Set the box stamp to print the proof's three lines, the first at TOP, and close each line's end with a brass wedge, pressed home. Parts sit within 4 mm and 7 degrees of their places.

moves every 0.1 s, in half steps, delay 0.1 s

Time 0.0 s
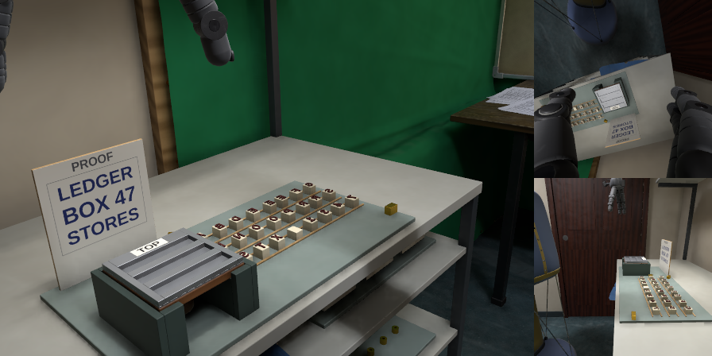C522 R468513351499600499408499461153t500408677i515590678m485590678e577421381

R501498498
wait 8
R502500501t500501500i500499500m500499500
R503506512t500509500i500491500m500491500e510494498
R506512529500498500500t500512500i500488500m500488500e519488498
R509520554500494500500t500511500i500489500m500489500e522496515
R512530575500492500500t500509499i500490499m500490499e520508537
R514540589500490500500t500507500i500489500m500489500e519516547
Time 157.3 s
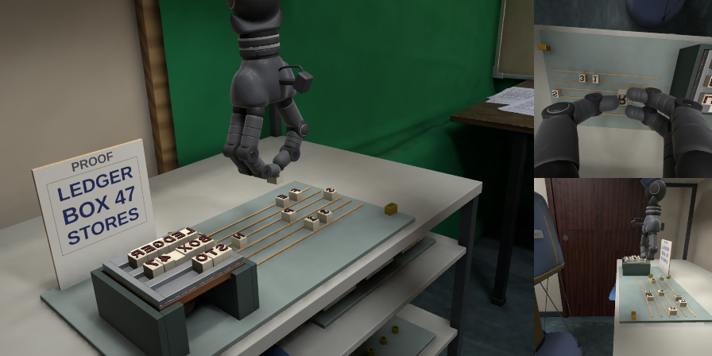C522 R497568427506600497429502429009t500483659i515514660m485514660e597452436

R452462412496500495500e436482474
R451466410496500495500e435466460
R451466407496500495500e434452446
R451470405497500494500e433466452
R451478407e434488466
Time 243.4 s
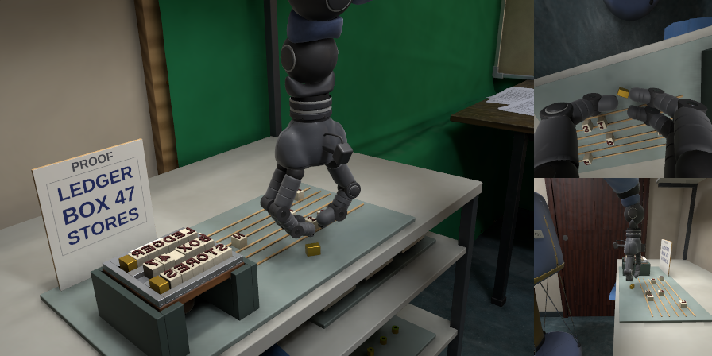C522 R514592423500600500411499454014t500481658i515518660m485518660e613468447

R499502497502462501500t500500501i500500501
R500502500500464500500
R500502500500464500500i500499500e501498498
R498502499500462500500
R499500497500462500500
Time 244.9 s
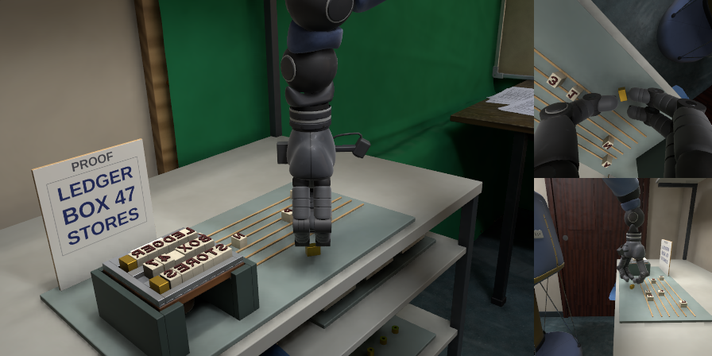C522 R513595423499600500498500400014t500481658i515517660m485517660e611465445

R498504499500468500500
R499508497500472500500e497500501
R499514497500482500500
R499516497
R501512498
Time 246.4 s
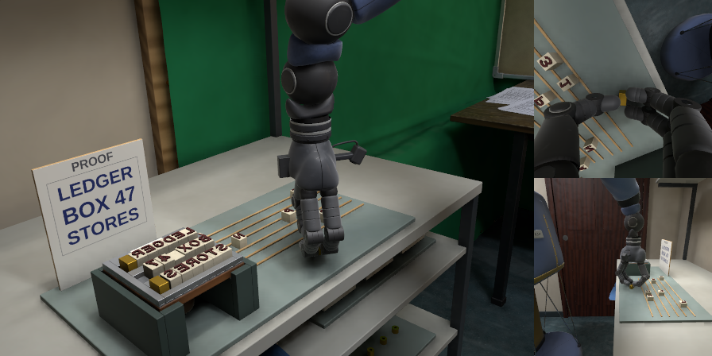C522 R513599423499600500518500402007t500484659i515513660m485513660e610466445

Ri500497499
Rt500504498i500496499m500497499
hold
R499494497
R497482496m500497498
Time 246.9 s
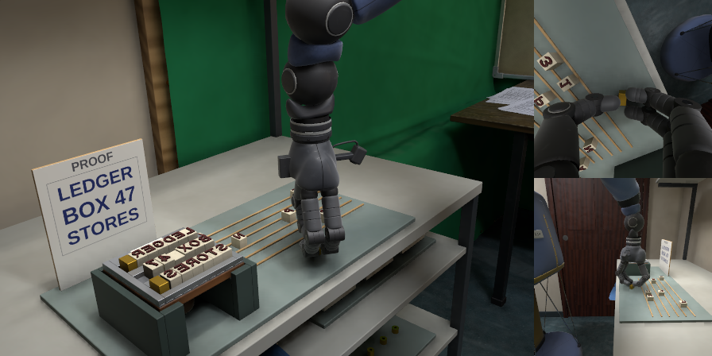C522 R513599423499600500519500402006t500484659i515513660m485513660e610466446

R494464494500504500500
R479448480503510499500
R462438466505516496500e457460474
R442436452507524495500e430454466
R431438446507530495500e415458463
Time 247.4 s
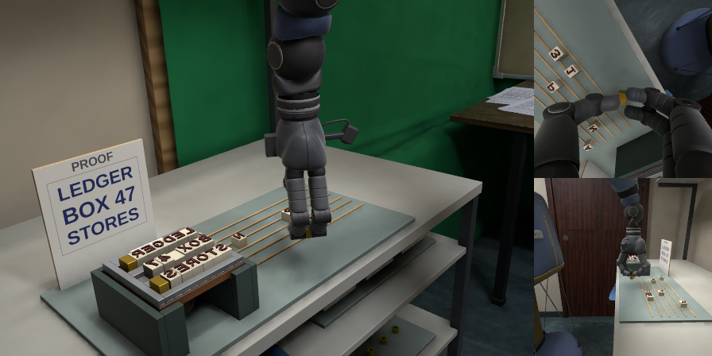C522 R506586417501600502507502400006t500484659i515513660m485513660e602457440

R431448442507532492500e408466464
R434452446507534492500e407472461
R436458447507534492500e411476458
R437460448507532492500e412480457
R437464448507532492500e412474448
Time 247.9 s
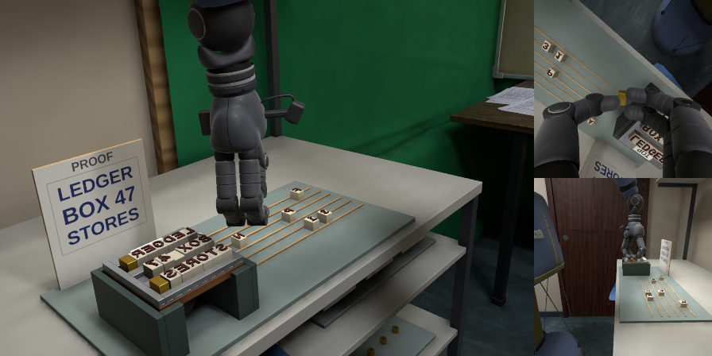C522 R489574403509599507477509403006t500484659i515513660m485513660e578449428

R436466447507534492500e412460432
R434468446505534491500e411466429
R432470445505534491500e412468423
R429476443504534493500e411476417
R425480441504532493500e410492426
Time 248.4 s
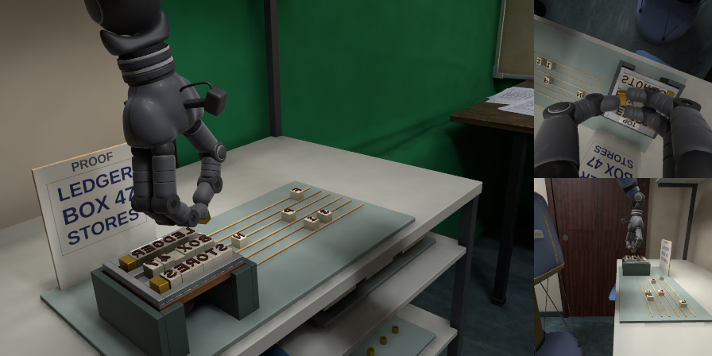C522 R473567391519598507451515414006t500484659i515513660m485513660e558441412

R427496442502528492500e409518446
R435518448501524494500i500495498m500497499e414522449
R456540464500520496500e435520460
R480550482502514496500e458528486
R495546493e476532507
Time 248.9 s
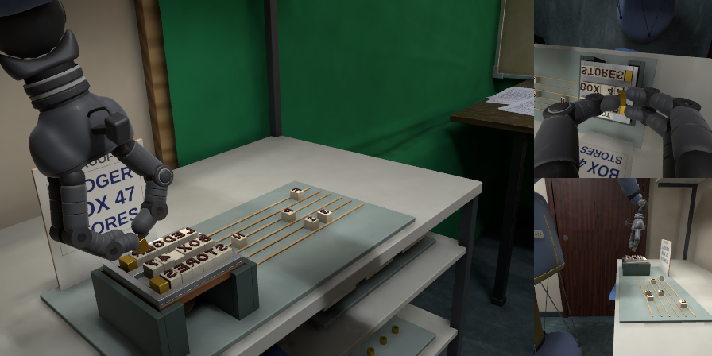C522 R457573378527596503434521428006t500484659i515513660m485513660e535443395

R501532498e488524514
R501512498499500502500e497512510
R501502498
hold
hold
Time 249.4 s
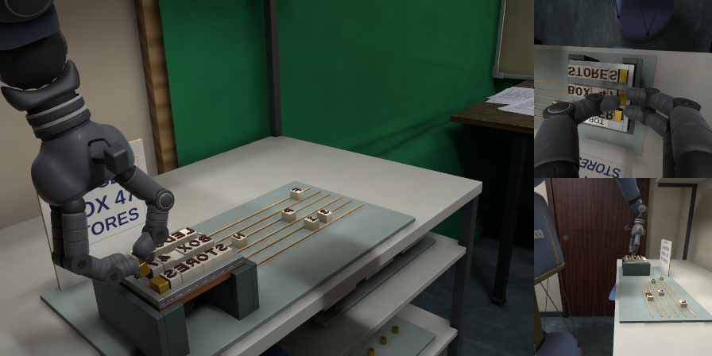C522 R457577378526596502433520428006t500484659i515513660m485513660e534446397

R500504500500502496500
R499508502499504493500
R497508501498504495500
R500504500
R501500498505500503500
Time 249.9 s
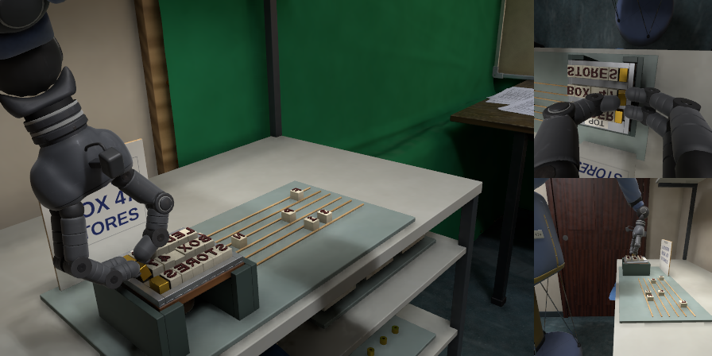C522 R457579379530595501432522430006t500484659i515513660m485513660e531448397

R501500498510500508500
R503500495515500515500
R505502496519500519500
R505500496513500514500
R500498496506500506500
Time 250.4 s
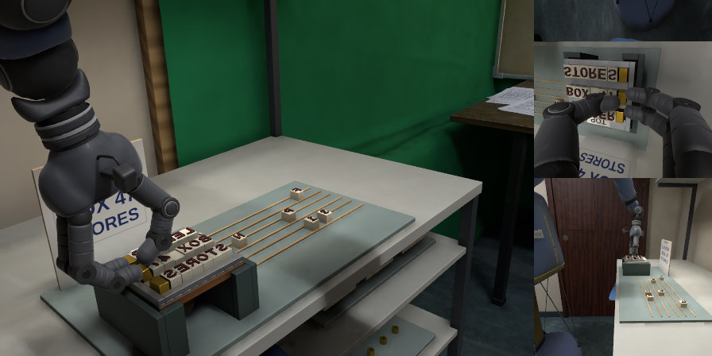C522 R457580379519597512429522433006t500484659i515513660m485513660e535445398

R499500497
hold
hold
Rt500503499i500497498m500498499
R502498496t500501500i500499500m500499500
Rt500499500i500501500m500501500
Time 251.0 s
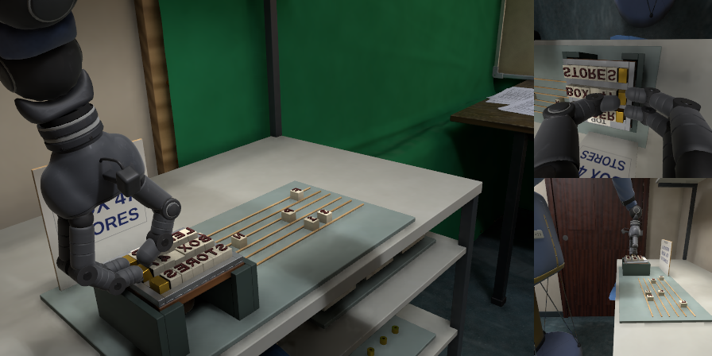C522 R457580379518597513429522433006t500484659i515513660m485513660e535445398

Rt500497500i500502500m500502500
R499488497500498500500
R496478498500494500500t500498500m500502500
R493478501499482502500t500501500i500502500e508482489
R492484502498470504500e513482493
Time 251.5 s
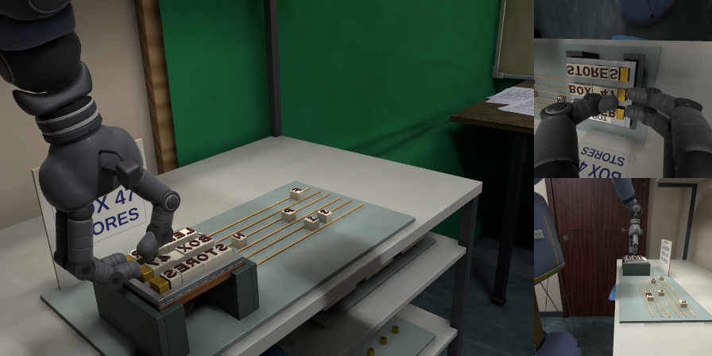C522 R457577379517598514434522428011t500482659i515515661m485515661e537443397

R492490502495466504500e514486499
R492492502495464504500
R492494502495464504500
R495494502496464503500
R495494502496464503500
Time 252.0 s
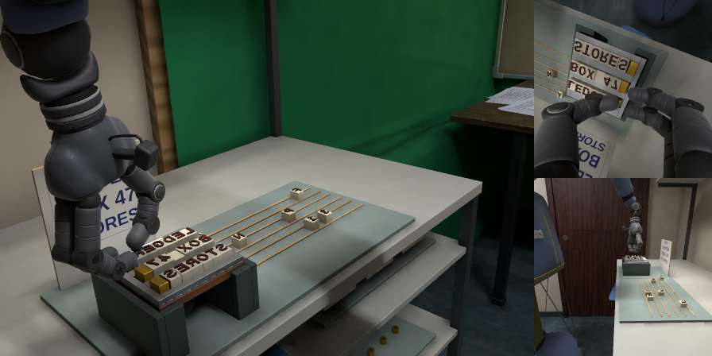C522 R454575380509599514460517410010t500483659i515516661m485515661e541439397

R493494501495464504500
R492496502494466503500
R494496503495466502500e511494504
R494496503495464502500
R493494501495464502500
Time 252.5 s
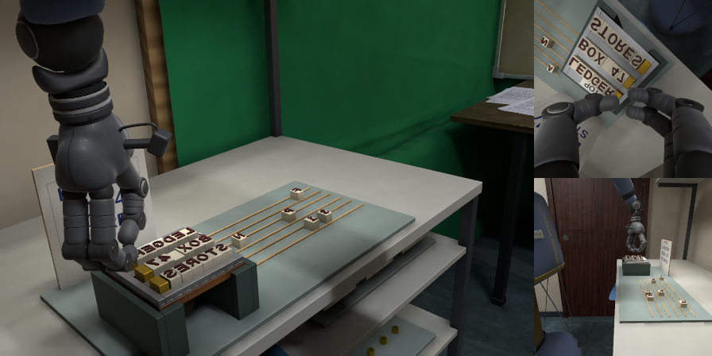C522 R452575382502599512491512401010t500483659i515516661m485515661e545437398

R493496501495464502500
R492496502495466502500
R492498502496466500500e505498503
R492498502496464500500
R492496502496464500500
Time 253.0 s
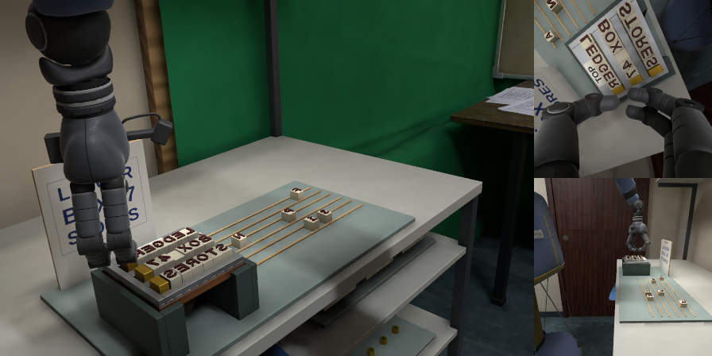C522 R450574383499600507524507403010t500483659i515516661m485515661e548436399

R494496503496466500500
R492498502494466499500e500500500
R492498502494464499500
R489498503496464500500
R489498503496466498500
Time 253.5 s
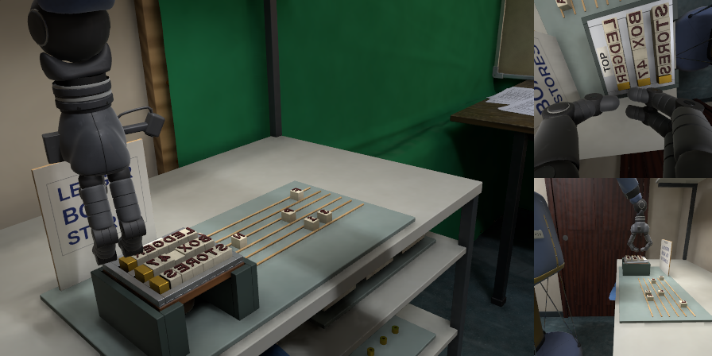C522 R448574384498600502554503416010t500483659i515516661m485515661e548435398

R489502503496468498500
R489506503496470498500
R493514501498482499500
R496518498
R499514497500500500500
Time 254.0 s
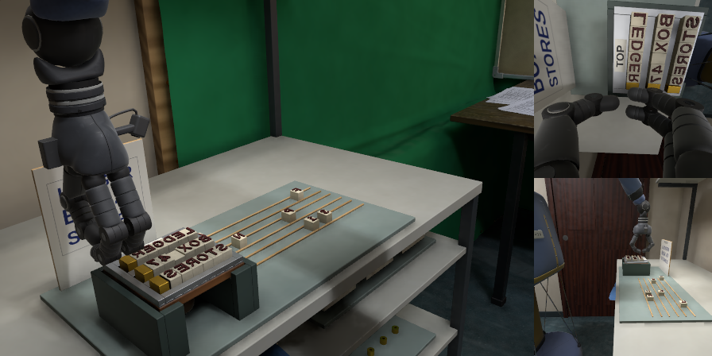C522 R446577385499600499570500429010t500483659i515516661m485515661e545436398

hold
hold
hold
R499504497
R499510497500498500500e488508498
R499516497
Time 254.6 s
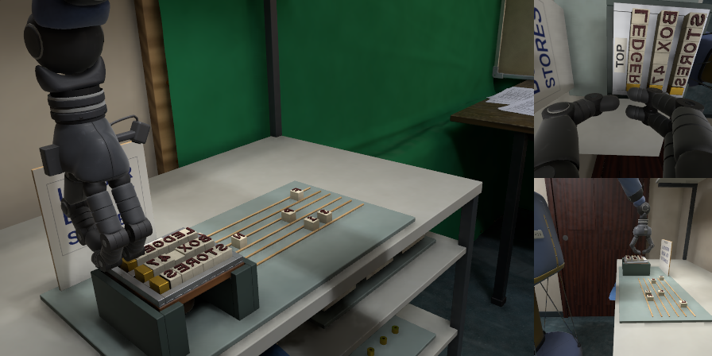C522 R446578385499600499570500429010t500483659i515516661m485515661e545437398

R499516497
R499518497500500500500
R498522499
R498522499500500500500
R497524501i500501506
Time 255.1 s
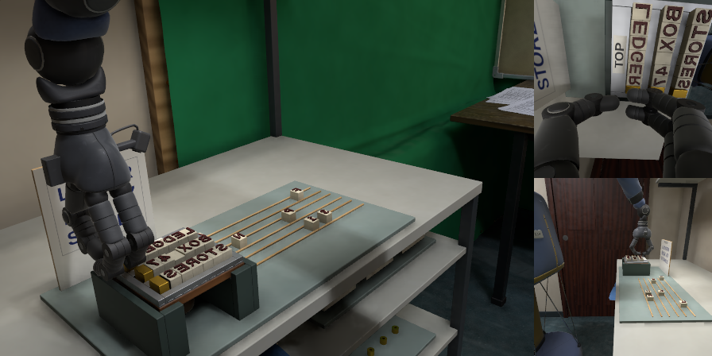C522 R446581385500600499571499429009t500483659i515514655m485515661e543439398

Ri500502508
Ri500502509
Ri500502510
Ri500503511
R501518503
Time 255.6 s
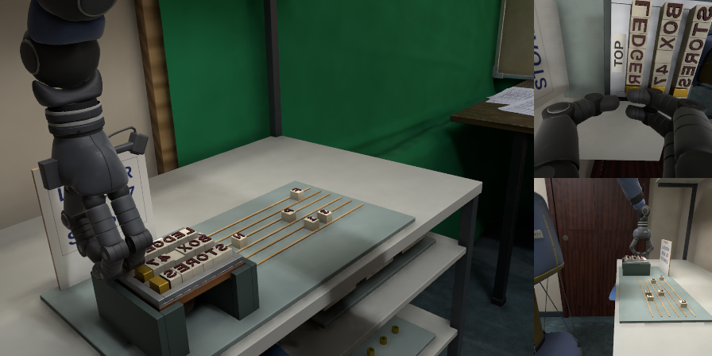C522 R446582384501600499570498429010t500483659i515515655m485515661e542439398

R501510503i500503512
R501500503i500504512
R501490503
R503484499i500505508
R516484488501500503500i500505505
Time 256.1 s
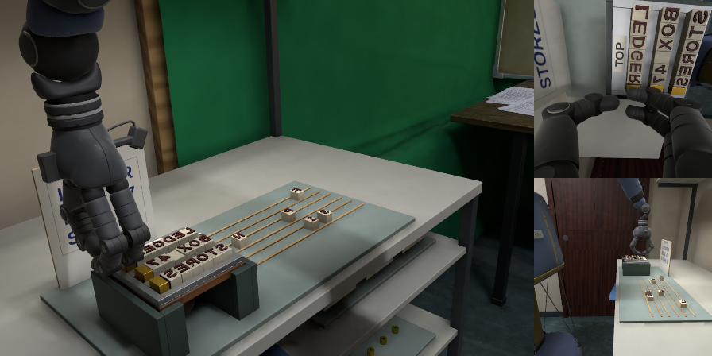C522 R446579385501600499570499429010t500483659i515515663m485515661e543438397

R529486472i500504502e521482503
R533492465i500502498e518486501
R526500469i500498494e510494503
R513510480i500497493
R502514492
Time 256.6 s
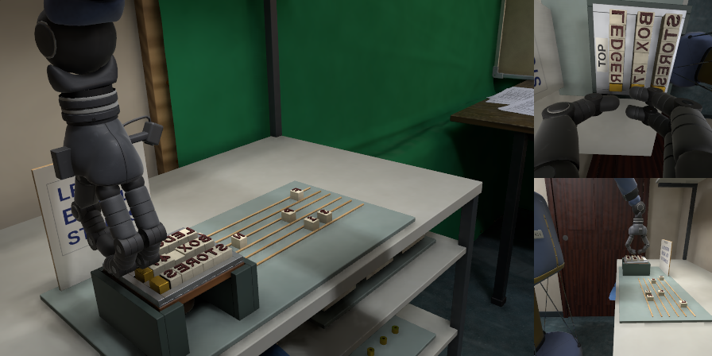C522 R452578379500600499570500429011t500483659i515517664m485515661e548434398

R499518497
R499516497
R502518496
R501522498
R498522499i500502504
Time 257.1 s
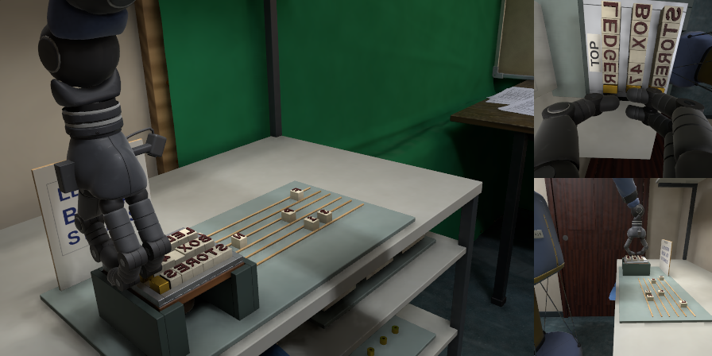C522 R452581378500600499570499429009t500483659i515513656m485515661e546436399

R497522501i500503507
Ri500504508
R497520501i500505510
hold
Ri500506512
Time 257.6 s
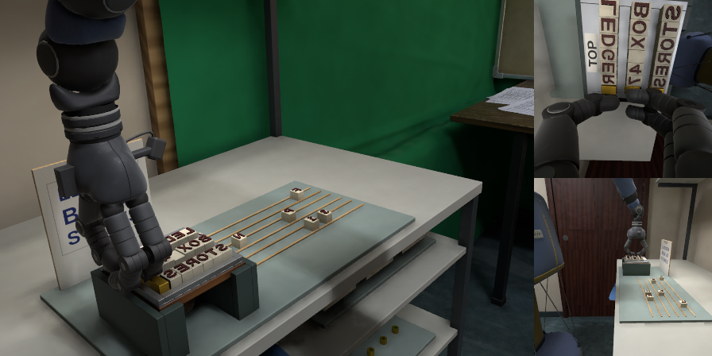C522 R452582378501600499570499429009t500483659i515513654m485515661e545437398

R499518502
R499508502i500507513
R499498502
R501490503i500508511
R505484498
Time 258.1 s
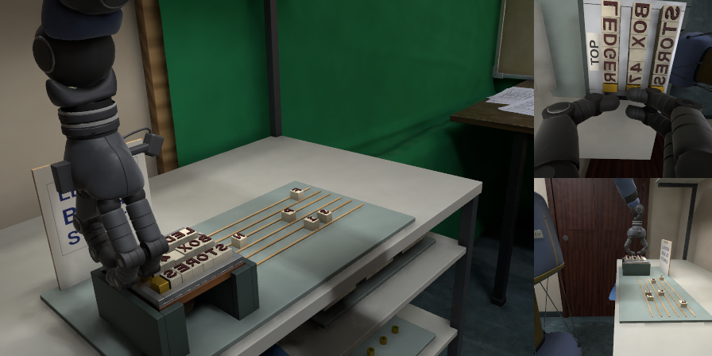C522 R452580378501600499570499429009t500483659i515514661m485515661e546436398

R518484485e520486502
R528486470i500505502e521484500
R532492467i500503499e517490502
R527500471i500496494e510498508
R514510483i500495493e500506509
